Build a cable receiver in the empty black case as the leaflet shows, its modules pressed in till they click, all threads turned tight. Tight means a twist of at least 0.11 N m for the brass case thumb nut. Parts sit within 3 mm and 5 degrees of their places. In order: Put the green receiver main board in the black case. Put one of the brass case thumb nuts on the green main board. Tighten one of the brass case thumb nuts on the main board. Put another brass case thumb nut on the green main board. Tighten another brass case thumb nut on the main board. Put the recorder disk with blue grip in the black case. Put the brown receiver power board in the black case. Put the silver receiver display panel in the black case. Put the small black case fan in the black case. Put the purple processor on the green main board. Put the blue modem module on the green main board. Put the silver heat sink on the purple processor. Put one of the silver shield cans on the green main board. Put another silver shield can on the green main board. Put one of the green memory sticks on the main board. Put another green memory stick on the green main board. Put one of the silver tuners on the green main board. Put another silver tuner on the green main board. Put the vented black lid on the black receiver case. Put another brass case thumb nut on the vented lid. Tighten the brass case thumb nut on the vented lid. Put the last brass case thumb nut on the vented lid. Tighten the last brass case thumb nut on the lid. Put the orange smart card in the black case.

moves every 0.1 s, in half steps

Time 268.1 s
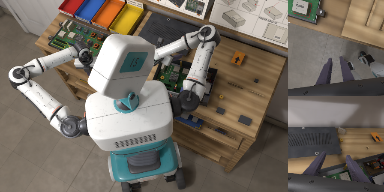C563 R514836486552566553571500430070e547760450 L401837451500600500600500493026e344752405

R578518544506536495500
R578520544505536496500
R579520551503532495500
R578518562502524496500
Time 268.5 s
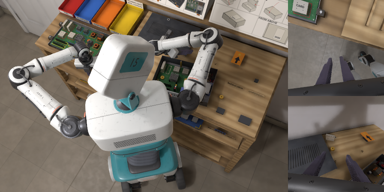C563 R532840497568563538550500413070e550765450 L401837451500600500600500493026e344752405

R574516573502512499500e510508496
R571514579502504499500e512506495
R567510583e506506498
R556510571
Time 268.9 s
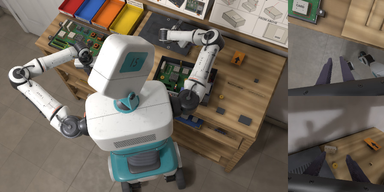C563 R548843514571562533543499410070e552767449 L401837451500600500600500493026e344752405

R539506554
R523504533
hold
R500500503
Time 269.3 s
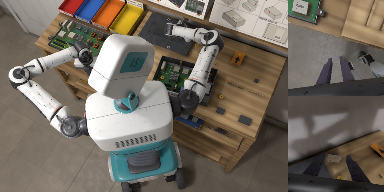C563 R554844522571562534544500410070e552768449 L401837451500600500600500493026e344752405

hold
hold
R505510503
R512522508
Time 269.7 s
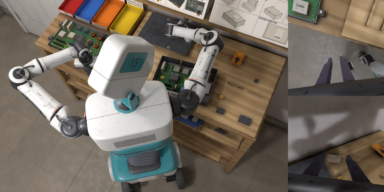C563 R555846522571562535544500410070e552769449 L401837451500600499600500493026e344752405

R516530510
R518530508
R518526508501498502500
R514522507
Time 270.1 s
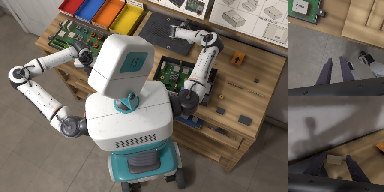C563 R559852524570562535545500411070e552772449 L401837451500600499600500493026e344752405

R508512503
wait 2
R500500500500500500460
R500500500500500500460
R500500500500500500460
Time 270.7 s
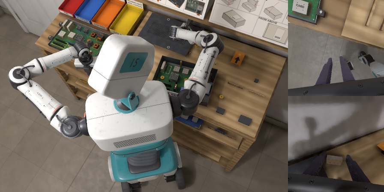C563 R560853524570562535545500411070e552773449 L401837451500600499600500493026e344752405

hold
R500500500500500500460
R500500500500500500490
R500500500500500500490
R500500500500500500490
R497494497500498500500
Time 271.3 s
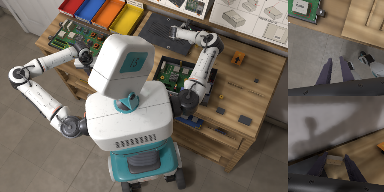C563 R560853524570562535545500411058e552773449 L401837451500600499600500493026e344752405

R492484491500492500500
R486478483500484500500
R476478473500474500500
R471480464500466500500
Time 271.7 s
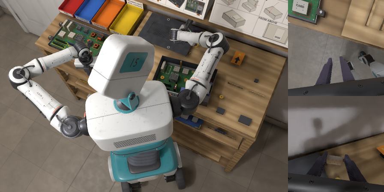C563 R556849521565562544556501417058e559769445 L401837451500600499600500493026e344752405

R469480461499464498500e557490461
R467480462499464498500e557498459
R467480462500464500500e551494458 Le497504500
R467482462500464500500
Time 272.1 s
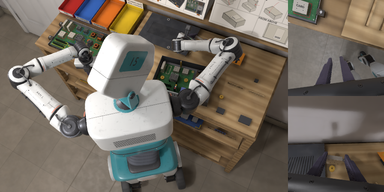C563 R549844512550561561577500436058e571766436 L401837451500600499600500493026e344752405

R467484465500464500500e546508452
R468482469500466500500e546514449
R469482474500466500500
R468482478500464500500e541516446
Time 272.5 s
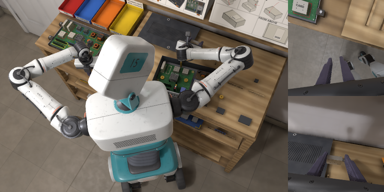C563 R542840505532561572591500459058e581768425 L401837451500600499600500493026e344753405

R466486479500464500500
R463490476500464500500
R457492471500464500500
R454494466500464500500
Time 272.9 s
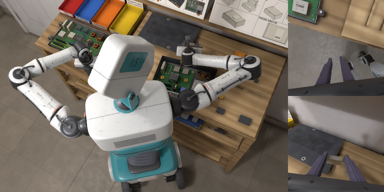C563 R533837499511561578599500486058e589771414 L401837451500600499600500493026e344752405

R452494463500464500500
R452496463500464500500
R452496463500464500500
R450496461498464501500
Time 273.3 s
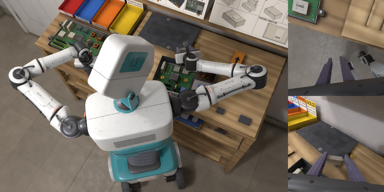C563 R522836491489561578599499514058e593773403 L401837451500600499600500493026e344752405

R449496460498462501500
R450496458500462500500
R452496460500464500500
R452498460500464500500
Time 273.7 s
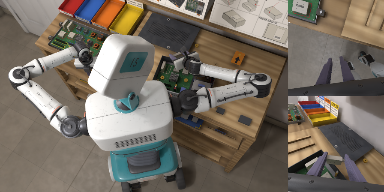C563 R511835482467561572591500542058e595775395 L401837451500600499600500493026e344752405

R452498460500464500500
R457500463498464501500
R467504471498464501500
R479510479500464500500
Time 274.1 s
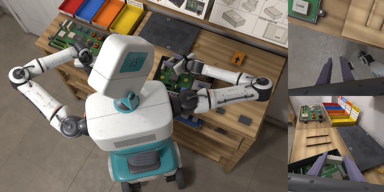C563 R502835474449562560576500565058e596775391 L401837451500600499600500493026e344752405

R487514488502464499500
R492516494500464500500
R495516494500466500500
R496516493500466500500
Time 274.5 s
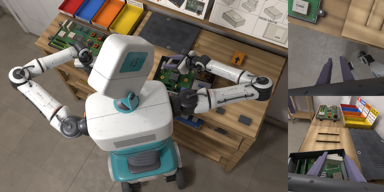C563 R500839472435561544556500583058e596775392 L401837451500600499600500493026e344752405

R496516493502466499500
R495518494500468500500
R496522495500476500500
R499520496500486500500
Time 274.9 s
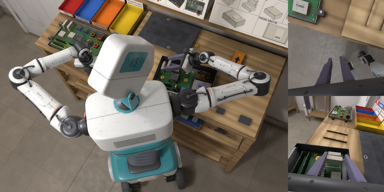C563 R499843471426561528536500593058e594775398 L401837451500600499600500493026e344752405

R500512497
hold
hold
hold
hold
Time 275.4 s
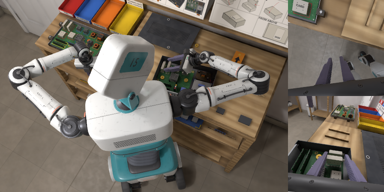C563 R499845470426562527534500594058e594775399 L401837451500600499600500493026e344752405

R498512501
R498522504
R498522504
R498516501
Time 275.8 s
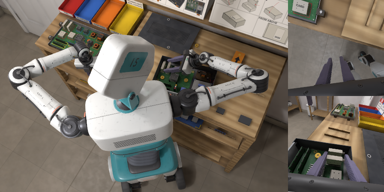C563 R499848471426561527534500594058e594775401 L401837451500600499600500493026e344752405

R502516499
R500520497
R502528496
R500534494
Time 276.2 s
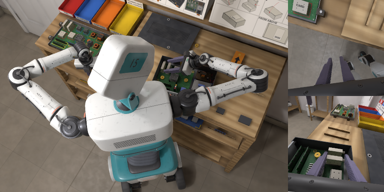C563 R499849471425560528534499594058e593775402 L401837450500600500600500493026e344752405

R500538494
R502542493
hold
hold
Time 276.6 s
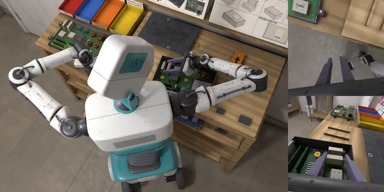C563 R499850471424559528534500594058e593776402 L401837450500600500600500493026e344752405

hold
R502522496
R502510499
R500502500
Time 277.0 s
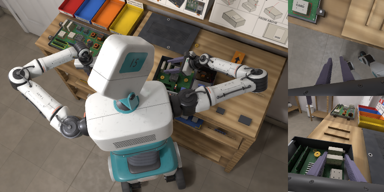C563 R499850471425560527534500594058e593776402 L401837451500600499600500493026e344753405

R500498500
R500496500
hold
hold
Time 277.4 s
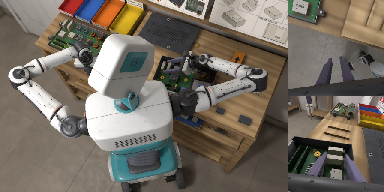C563 R499850471426561527535500594058e593775402 L401837451500600499600500493026e344752405

R500496500500500497510
R500496500500500497507
R500496500500498500500
hold
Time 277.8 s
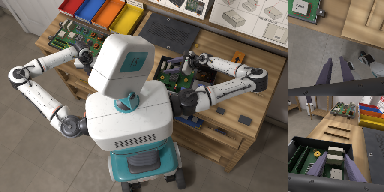C563 R499850471426562527534500594058e593775402 L401837451500600499600500493026e344752405

hold
hold
R502496499
R502484499
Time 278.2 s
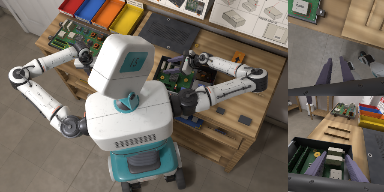C563 R499849471426562527534500594065e593775402 L401837451500600499600500493026e344752405

R502468499
R500454500
R499452498
R500464500
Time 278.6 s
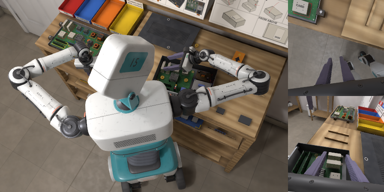C563 R499840471426562527534500594065e594774398 L401837451500600499600500493026e344752405

R502480499
R500492500
hold
hold
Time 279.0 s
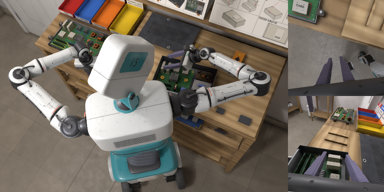C563 R499838471426562527534500594065e595774397 L401837451500600499600500493026e344752405

hold
hold
R499500498
hold
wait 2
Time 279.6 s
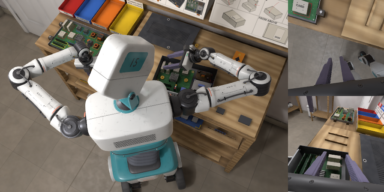C563 R499838471426562527534500594065e595774397 L401837451500600499600500493026e344752405

B499500496
B498500486
B496500471
L503500500 B494500457
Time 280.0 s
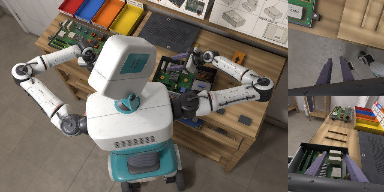C563 R506838467428562531540500592065e597774390 L407837453500600499599500487026e347752409

R503500500 B492500445
B490501437
R501500499500502500500 B489501432
L500500500 B489501431
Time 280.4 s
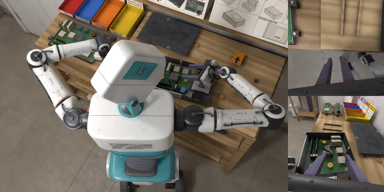C563 R528838452436562545558500582065e601774360 L428837458500600499595500468026e359752426

B490500434
B491500440
L500500500 B493501448
B494501460
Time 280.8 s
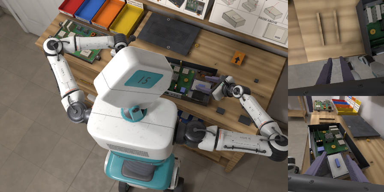C563 R545838434445562556571500570065e600774329 L448837458500600499587500451026e375752441

B496500474
R499500502 L498500499 B499500489
R498502504500498500500 L497500501
hold
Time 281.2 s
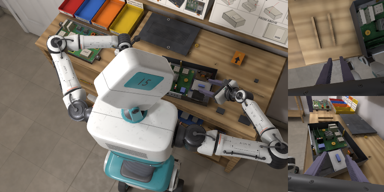C563 R547838432446562558573500568065e599774322 L451837458500600499586500449026e379752444

R498500499
hold
hold
hold
E501499
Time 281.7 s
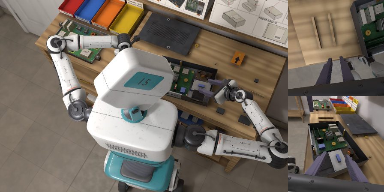C563 R547838432446562557573500568065e599774323 L451837458500600499586500449026e379752444

E516499
E545499
E578499
E601498
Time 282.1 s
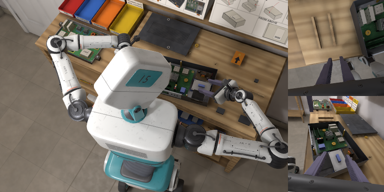C563 R547838432446562557573500568065e599774323 L451837458500600499586500449026e379752444

E606498
E591498
E559499
hold
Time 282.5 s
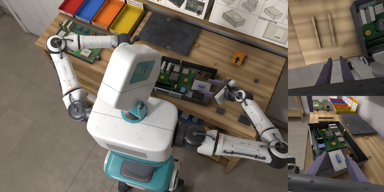C563 R547838432446562557573500568065e599774323 L451837458500600499586500449026e379752444

hold
hold
hold
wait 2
R497500517498506501500 L507502522504498495500
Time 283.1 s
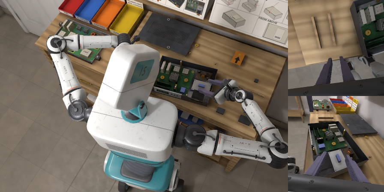C563 R547838432446562557573500568065e599774323 L451837458500600499586500449026e379752444

R492502534497514499540 L518504548509498492540
R486502555496522498540 L527508573513496487540
R483502569494528499540 L534510592518494483540
R480500575496530501540 L536510601520494482540
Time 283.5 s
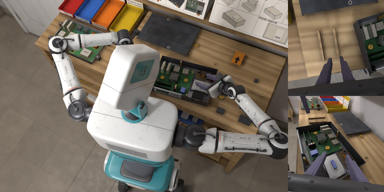C563 R544838443456564563583502556065e601774333 L456839473509599509587497451032e380755445

R482500574496530501540 L536510601520496482540e513516508
R482500574494530502540 L537508603521496481540e515516509
R482500579494532502525 L537508607523496480540e519522511
R484500580495534503500 L539510611523496480540e522528512
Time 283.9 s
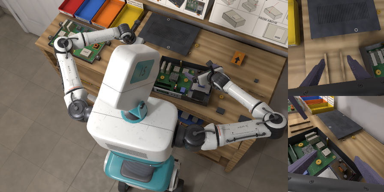C563 R539838460470567568593504536128e600774353 L464841496522595524588492453087e384760447

R481500580497534502500 L539508611523496480540e527526511
R481500580497534502500 L539506611524496482522e535530513
R482500579495534503500 L539506611527496482500
R481500577495534503500 L538506609526496481500
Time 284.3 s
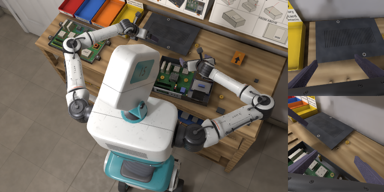C563 R535838478487569571599507511128e593777375 L473843521533585540588488454128e392767450

R480502578496534505500 L536506606525498483500
R480506578498532504500 L530504588520498487500
R480510575498532504500 L523502564515498490500
R480510575498532504500e425510576 L511500536510498493500
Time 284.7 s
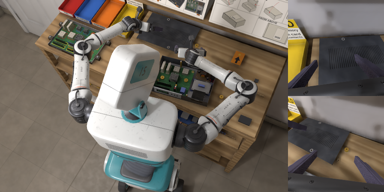C563 R530840495503571570598511486128e579781393 L479844540541575552587485453128e402776452

R480512575498532504500e419508570 L503500512
R479514574498532504500e410508567
R481514573499532506500
R484512559499526506500
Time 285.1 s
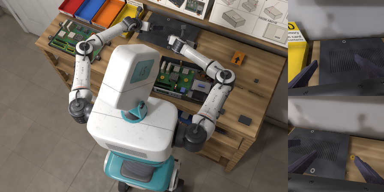C563 R526843512517573566591514461128e559783408 L480844542541574554587485454128e402776452

R489508541499518503500
R495504522501510502500
R500500507
hold
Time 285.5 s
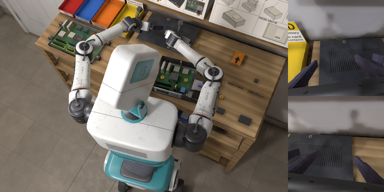C563 R524844518522574564587515453128e550784412 L480844542541574554587485454128e402776452

hold
hold
hold
R501500502
hold
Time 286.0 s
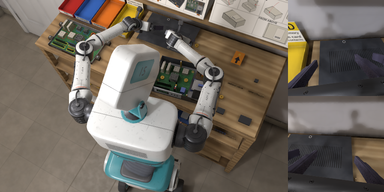C563 R524844518522573564587515453128e550784412 L480844542541574554587485454128e402776452

R499500503
hold
R500500500
hold
R502504503 L503504505
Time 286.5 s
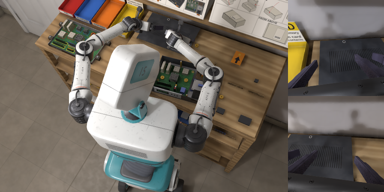C563 R524844518522573564587515453128e550784412 L480844542541574554587485454128e402776452

R507514510 L508514516
R511526517499498498500 L513526527
R514532522 L512532533
R515532523 L513532530
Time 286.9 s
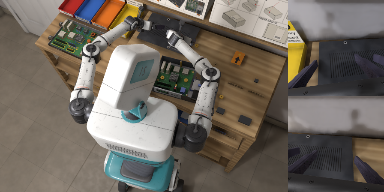C563 R527849522522574564588514454128e547786413 L482849547541574553587485453128e411782451

R512528521 L511530524501498502500
R505524516 L508524516
R498512508 L507512507
R493502504 L507502500
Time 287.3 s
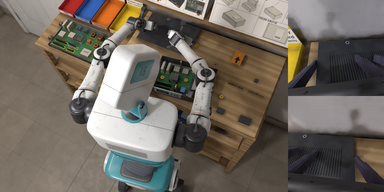C563 R528853525522573564588514454128e542789414 L484853550541574554588486454128e422787449

R489502505 L511504495
R489498505 L513500494
R487488506 L514488493
R487476502 L513476491
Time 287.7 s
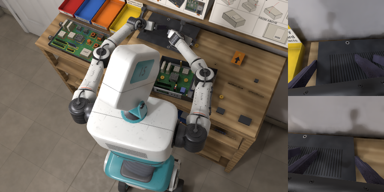C563 R528853526522574564587514453128e541789414 L484853550540574554588486455128e421786449

R482468488 L510468479
R475468473 L503468465
R471472467 L499472455
R471470464 L500472452
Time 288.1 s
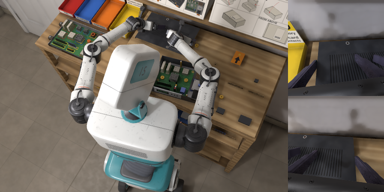C563 R526847520523574564587514453128e548786413 L482847545539574555588486455128e409779451

R474462467 L502464456
R475456469 L503458457
R480454466 L507456452e465456497
R487458458501494502500 L514460445e468458495
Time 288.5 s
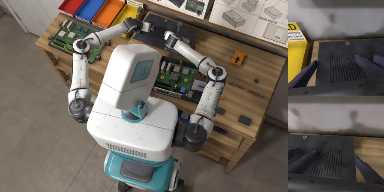C563 R523840512523574564587514453128e555782411 L480840537539574555588487455128e399771451

R498472446 L523472430499502498500e475462495
R508484435501494502500 L531486417499500498500
R511492430500492500500 L535492412499500498500
R513494429e557490460 L536496409498500497500
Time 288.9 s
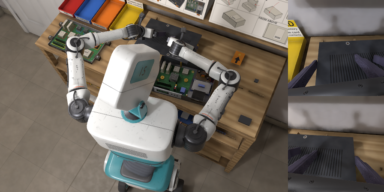C563 R527836498521574564588514455128e568780404 L483836522537574556590487457128e394764450

R513494429501494502500e553486460 L536496409499500496500
R513494429501494502500e551492457 L536496409501500497500
R512496427501492502500 L536496409499500498500
R513492429501492502500 L537494411498500497500
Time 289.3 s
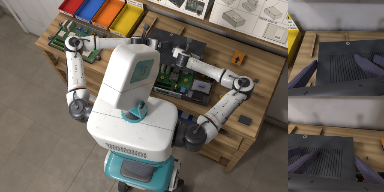C563 R533836482519573565590514458128e580779393 L488836505536573558591487460128e394763450

R513494429 L536498409498500497500
R513494429501494502500 L536496409498500497500e526492502
R513494429501492502500 L536498409
R513494429 L536496409499502498500
